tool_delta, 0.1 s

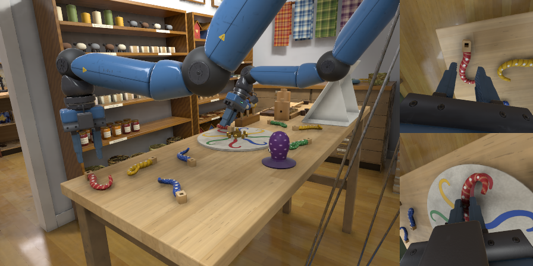R 92 240 1043, -49 85 -18, 59 48 65, 14. L -292 209 626, 0 100 0, 86 0 51, 35. Base. Camera 285, -1 25 97, 100 5 0

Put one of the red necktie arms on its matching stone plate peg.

R500502504500500500486 L500500500 B500500500
